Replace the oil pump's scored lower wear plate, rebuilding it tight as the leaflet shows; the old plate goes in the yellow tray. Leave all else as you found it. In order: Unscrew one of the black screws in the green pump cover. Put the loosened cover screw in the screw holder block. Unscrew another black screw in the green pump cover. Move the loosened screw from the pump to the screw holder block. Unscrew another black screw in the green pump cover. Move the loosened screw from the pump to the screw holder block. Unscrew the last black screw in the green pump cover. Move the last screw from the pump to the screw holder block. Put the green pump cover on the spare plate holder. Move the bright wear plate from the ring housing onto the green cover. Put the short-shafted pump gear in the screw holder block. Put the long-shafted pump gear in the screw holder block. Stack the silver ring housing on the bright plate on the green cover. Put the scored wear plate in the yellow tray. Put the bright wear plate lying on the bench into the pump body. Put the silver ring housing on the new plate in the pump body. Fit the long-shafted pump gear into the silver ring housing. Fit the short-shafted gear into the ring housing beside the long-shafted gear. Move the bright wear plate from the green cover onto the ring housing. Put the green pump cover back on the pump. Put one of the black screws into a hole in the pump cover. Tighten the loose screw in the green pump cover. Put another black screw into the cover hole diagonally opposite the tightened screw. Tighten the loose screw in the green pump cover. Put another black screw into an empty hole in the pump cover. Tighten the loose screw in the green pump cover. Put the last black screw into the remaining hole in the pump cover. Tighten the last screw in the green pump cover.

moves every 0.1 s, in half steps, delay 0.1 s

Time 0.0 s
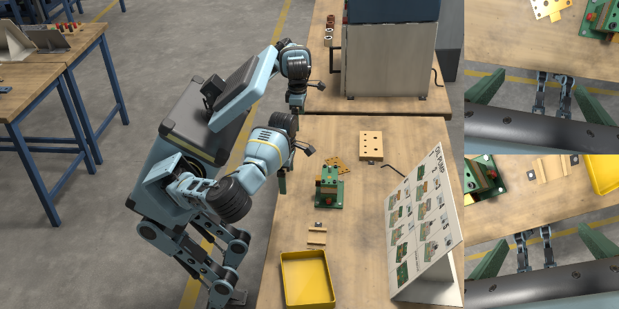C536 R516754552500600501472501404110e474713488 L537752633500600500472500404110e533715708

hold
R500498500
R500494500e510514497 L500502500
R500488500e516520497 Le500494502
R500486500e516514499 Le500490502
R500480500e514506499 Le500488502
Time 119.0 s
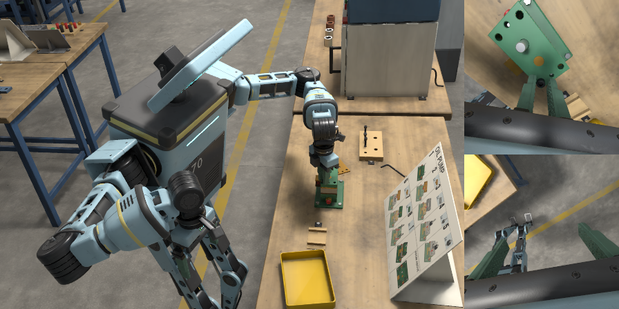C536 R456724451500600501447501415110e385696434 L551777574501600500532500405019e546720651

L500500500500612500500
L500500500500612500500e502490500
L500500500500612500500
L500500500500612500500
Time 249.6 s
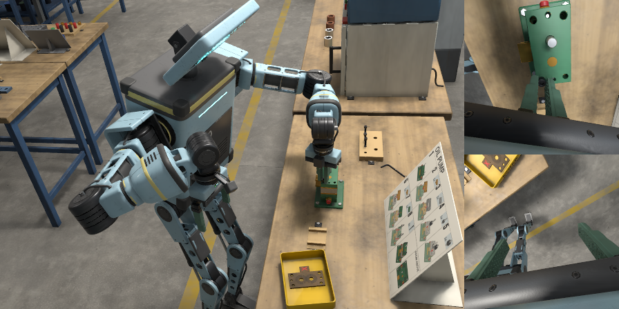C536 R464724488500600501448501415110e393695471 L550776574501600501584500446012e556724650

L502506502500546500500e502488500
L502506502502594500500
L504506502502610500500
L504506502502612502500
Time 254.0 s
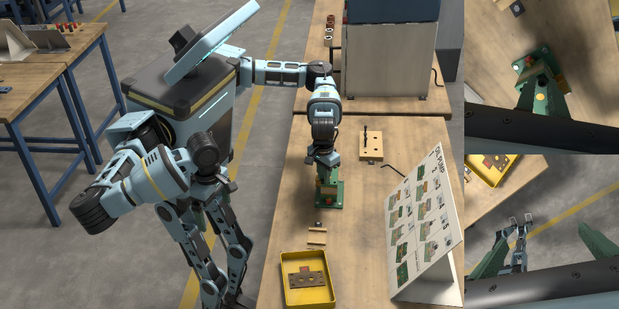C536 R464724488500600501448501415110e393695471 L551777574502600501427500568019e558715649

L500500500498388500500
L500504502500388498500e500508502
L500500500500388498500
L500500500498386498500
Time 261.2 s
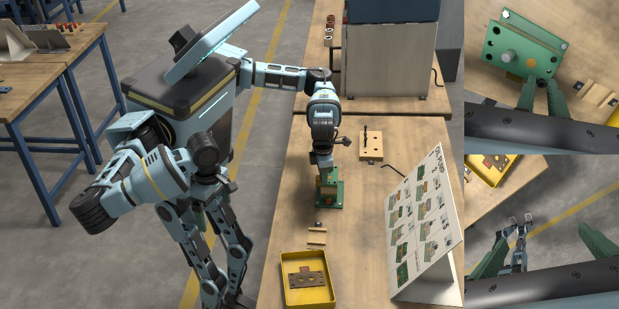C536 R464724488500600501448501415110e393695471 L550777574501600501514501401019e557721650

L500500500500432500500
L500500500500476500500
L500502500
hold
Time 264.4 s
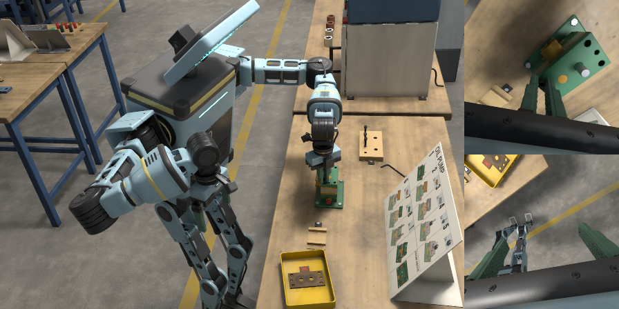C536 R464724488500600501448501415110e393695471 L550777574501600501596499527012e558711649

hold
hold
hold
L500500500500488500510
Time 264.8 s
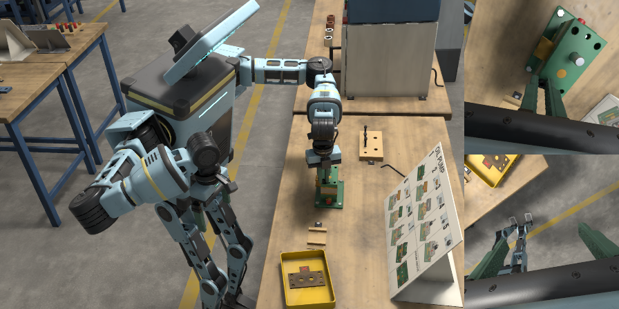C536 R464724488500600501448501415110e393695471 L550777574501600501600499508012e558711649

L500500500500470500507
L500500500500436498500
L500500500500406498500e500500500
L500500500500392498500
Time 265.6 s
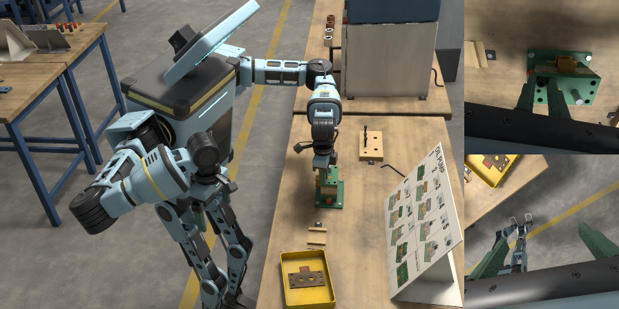C536 R464724488500600501448501415110e393695471 L550777574501600501528499596019e558713649

L500498500500388498500
L500500500498388498500
L500500500498388498500e500504502
L500500500500386500500
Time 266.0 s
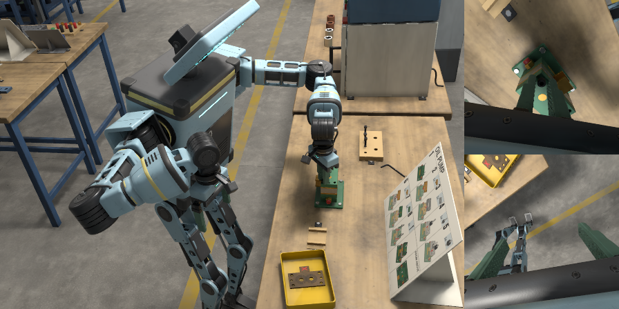C536 R464724488500600501448501415110e393695471 L550777574502600501446500584019e558714650

L500498500500388500500
L500500500500388498500
L500500500500388498500e500504500
L500500500498388498500
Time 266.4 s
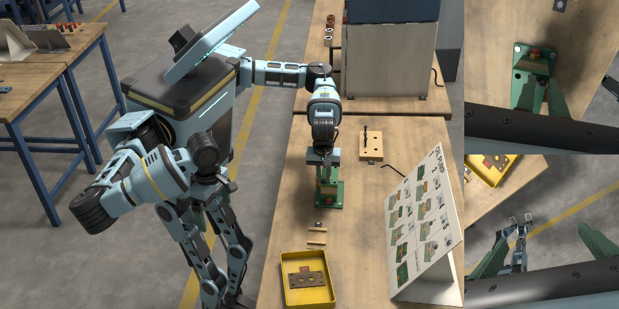C536 R464724488500600501448501415110e393695471 L550777574501600502400501504019e558716650

L500500500498388498500
L500500500500386498500
L500500500500384498500e498504498
L500500500498384498500
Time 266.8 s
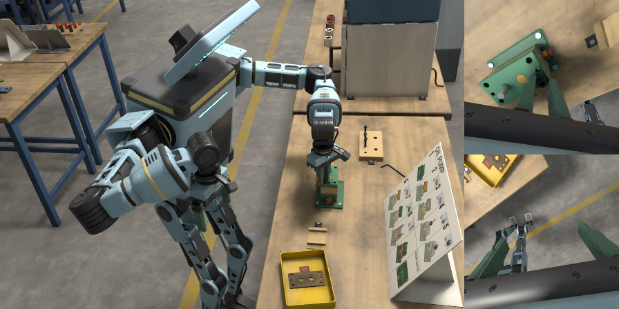C536 R464724488500600501448501415110e393695471 L550777574501600502425502434019e558718650

L502498500498382498500
L500500500500382500500
L500500498498382498500e500508500
L500500500498382498500
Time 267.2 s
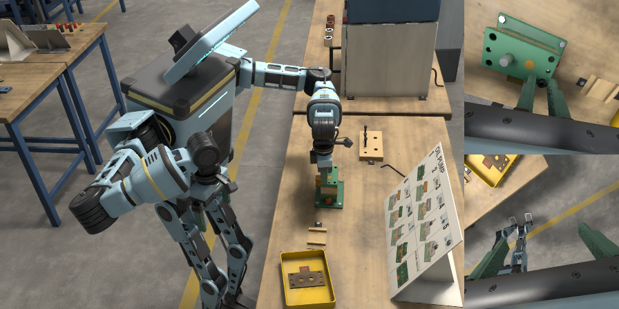C536 R464724488500600501448501415110e393695471 L551777574501600502504502400019e557720650

L500498500500382498500
L500498500500396498500
L500502500500442500500
L500502500500482500500
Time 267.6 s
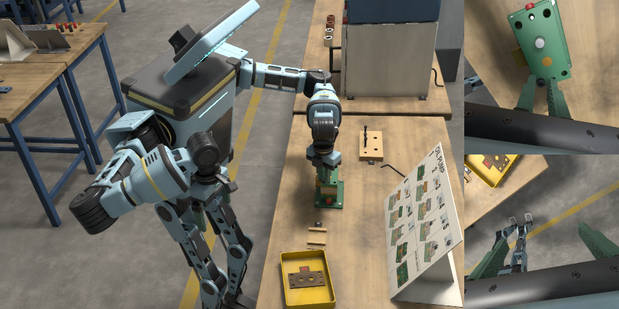C536 R464724488500600501448501415110e393695471 L551777574501600502575500434019e557723650

L500500500
hold
L500500500500504500481
L500500500500514500500e502492502
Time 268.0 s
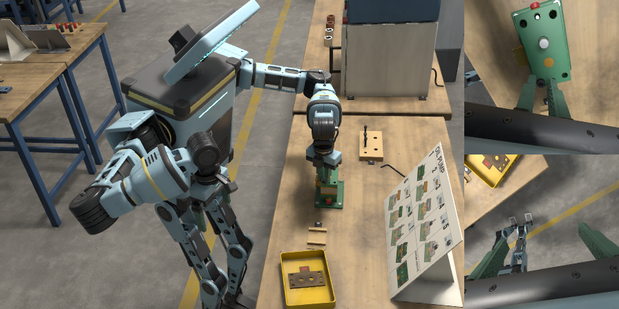C536 R464724488500600501448501415110e393695471 L551777574501600502575500434017e557723650

L500500500500536500500
L502500498500574502500
L500500500500604502500
L500500500500616502500e502484500
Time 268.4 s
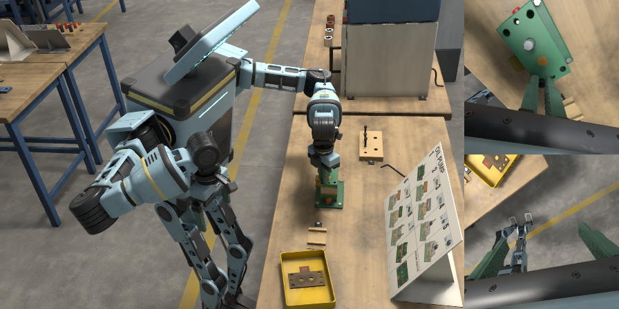C536 R464724488500600501448501415110e393695471 L551777574501600502544501410011e557722650

L500500500502618502500
L500500500502618502500
L500500500502618502500e502488500
L500500502500614502500
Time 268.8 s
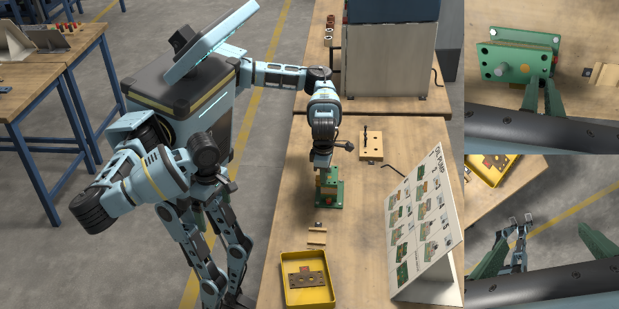C536 R464724488500600501448501415110e393695471 L551777574501600501447502415011e557718650

L500500502500612502500
L502500502502612500500e502488498
L502500502502612500500
L502500504502612502500
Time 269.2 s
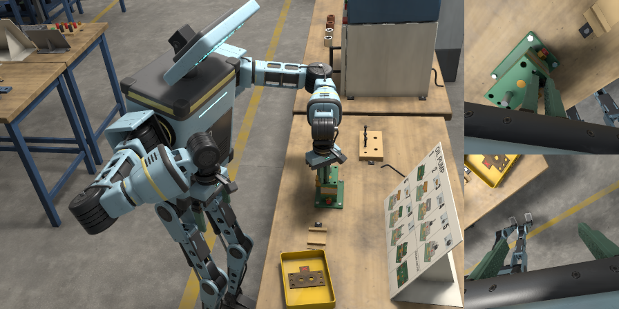C536 R464724488500600501448501415110e393695471 L550777574501600501404501473011e558717650

L502500504502612502500e502488498
L502500504502612500500
L504500504502612500500
L504500504502612500500
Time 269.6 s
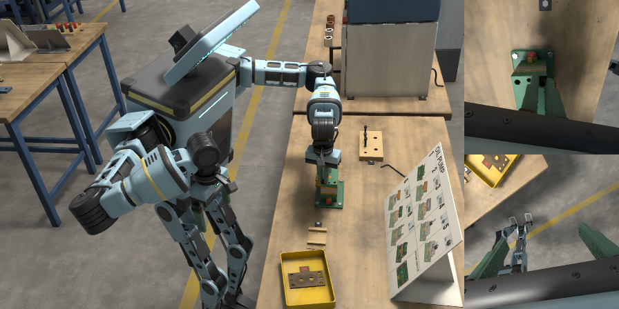C536 R464724488500600501448501415110e393695471 L550777574501600501423500564011e558715650

L504500502502612500500e500488498
L504500502502612500500
L506500502502612500500
L506500502502612500500e502490500
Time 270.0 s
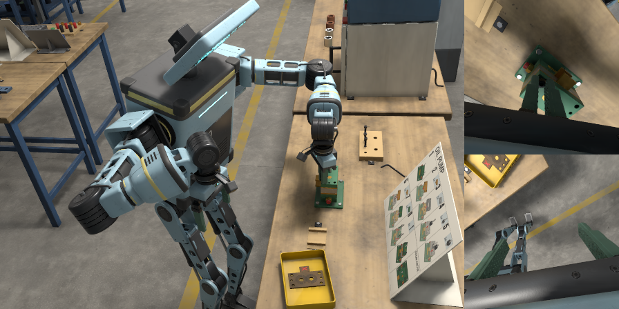C536 R464724488500600501448501415110e393695471 L550777574501600501498499600011e558714649

L506500502502612500500
L506500502500612500500
L506500500500612500500
L506500500500592500500e500490498
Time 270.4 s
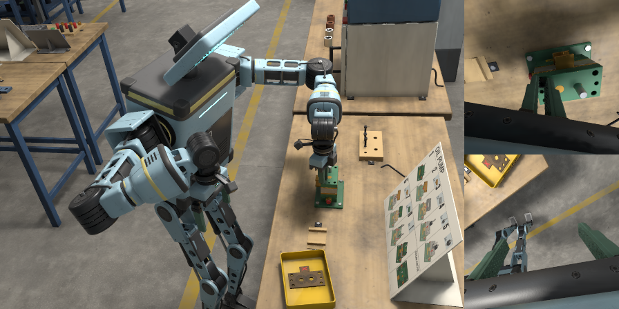C536 R464724488500600501448501415110e393695471 L550777574501600501566499575011e558712649

L504500500500546500500
hold
hold
hold
L504500500500488498510
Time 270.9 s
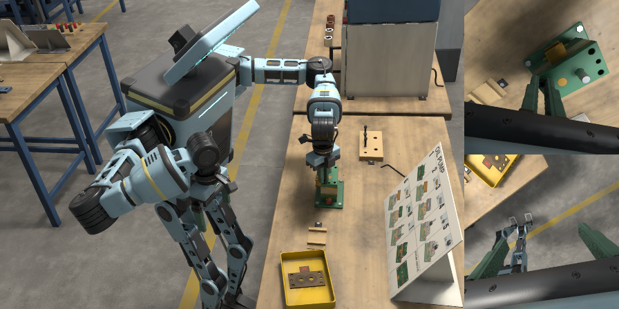C536 R464724488500600501448501415110e393695471 L550777574501600501586499551011e558711649

L504500500500470498508
L502500500500436500500
L500500500500404500500
L500500500500390498500
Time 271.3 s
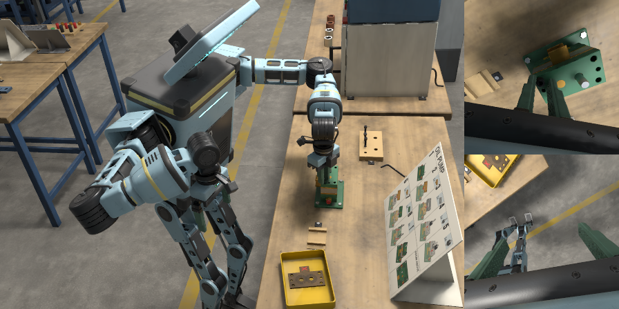C536 R464724488500600501448501415110e393695471 L551777574501600501563498577019e558713649

L500500498498388498500e500502500
L500500498498388498500
L500500500500388498500
L500500500500388498500
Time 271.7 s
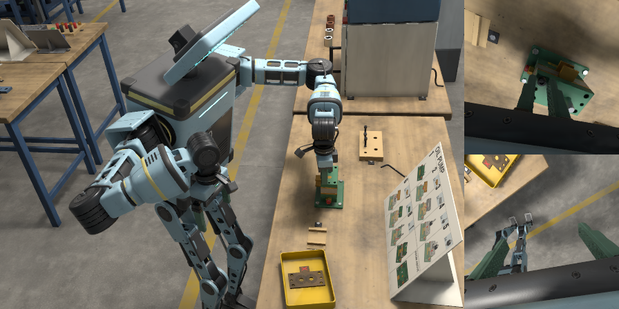C536 R464724488500600501448501415110e393695471 L551777574501600501494499600019e558713649

L500500500500388498500e500504500
L500500500500388498500
L500500500498388498500
L500500500498388498500e500506502
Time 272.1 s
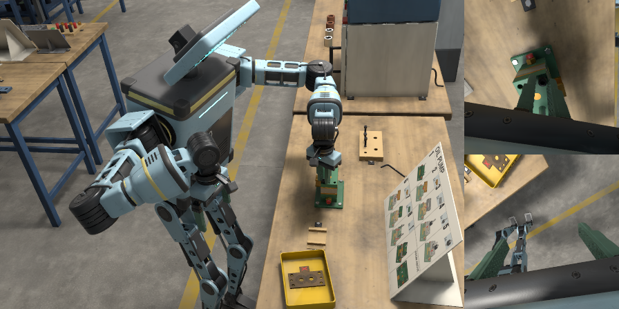C536 R464724488500600501448501415110e393695471 L551777574502600502415500553019e558715650

L500500502500388500500
L500500500500386500500
L500500500498386498500
L500500500498388498500e498504500
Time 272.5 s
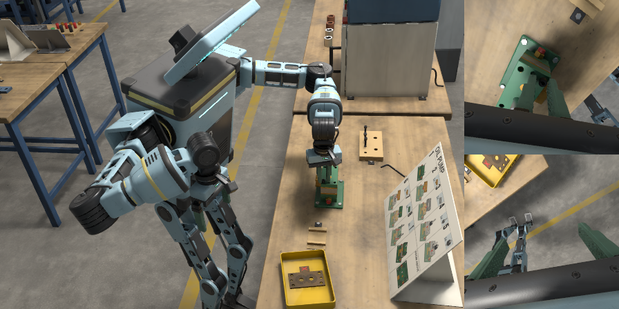C536 R464724488500600501448501415110e393695471 L551777574501600502402501480019e558717650

L500500500500388498500
L500500498500388498500
L498502500498386498500
L500500500498382498500e500508502
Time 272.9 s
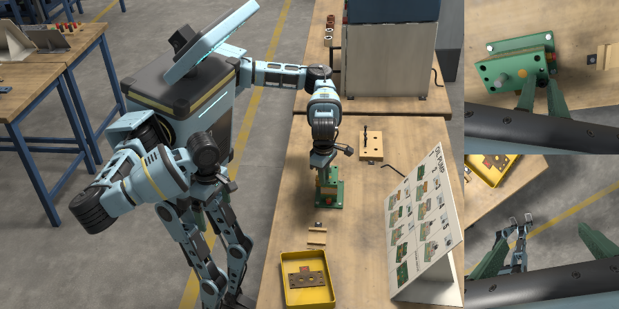C536 R464724488500600501448501415110e393695471 L551777574501600502460502408019e557720650

L500500500498382500500
L500500500500382498500
L500500500500382498500
L500500500498396498500e498506502
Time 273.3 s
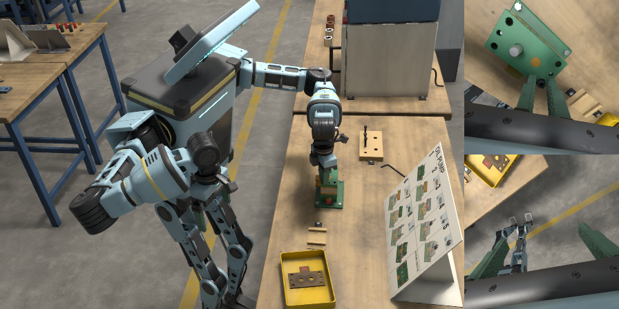C536 R464724488500600501448501415110e393695471 L551777574501600502537501407019e557721650

L500500500498442500500
L500498500500482500500
hold
hold
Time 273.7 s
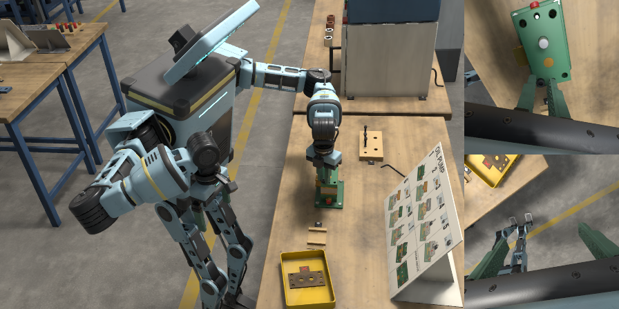C536 R464724488500600501448501415110e393695471 L551777574501600501576500435019e557722650

L500500500500502500481
hold
hold
hold
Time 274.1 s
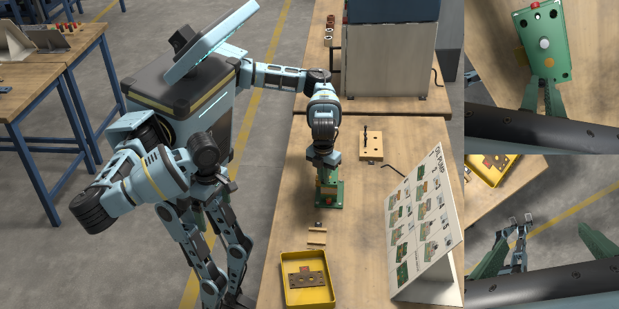C536 R464724488500600501448501415110e393695471 L551777574501600502576500435012e557722650

L502500500500514500500
L502500500500554500500
L502500500500592500500
L500500498500608502500e504486500
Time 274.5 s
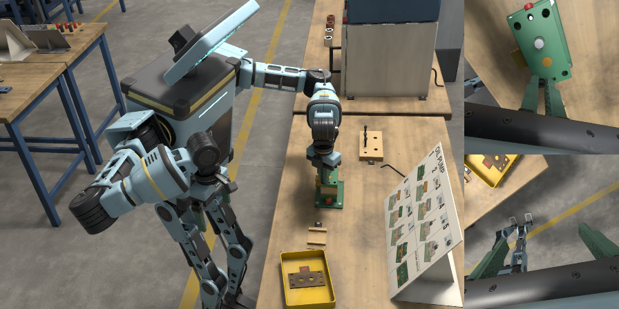C536 R464724488500600501448501415110e393695471 L551777574501600501555500416011e557722650

L500500500502610502500
L500500500502610502500
L500500500502610502500
L500500502502608502500e502486500
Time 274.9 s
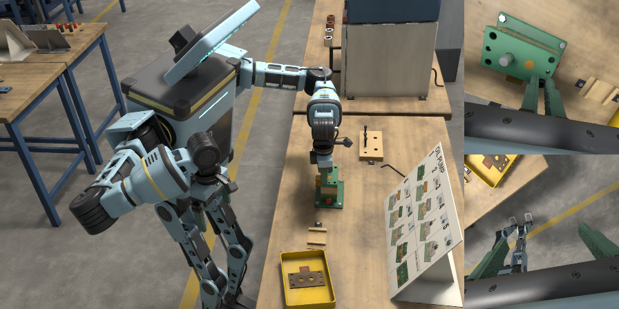C536 R464724488500600501448501415110e393696471 L551777574501600501485501401011e557720650

L500500502502608502500
L500500502502610502500
L500500502502610502500e500490500
L500500504502610502500
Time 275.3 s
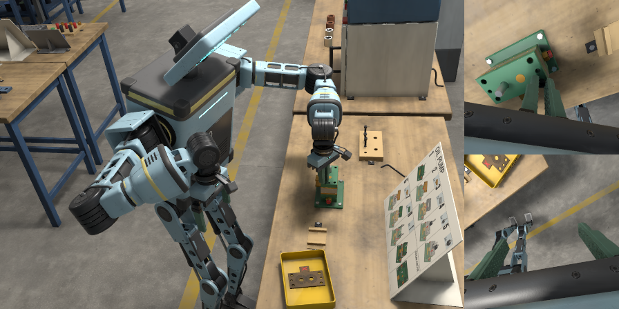C536 R464724487500600501448501415110e393695471 L551777574501600501417502445011e558718650

L502500504502610502500
L502500504502610500500e502488500
L502500504502610500500
L504500504502610500500
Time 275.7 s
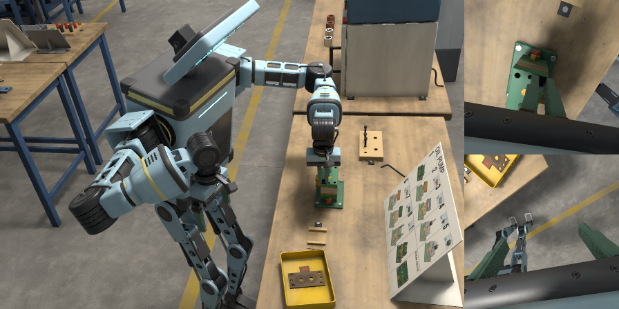C536 R464725488500600501448501415110e393695471 L550777574501600501406501535011e558715649

L504500504502608500500
L504500504502608500500e502488500
L506500504502610500500
L506500502502610500500
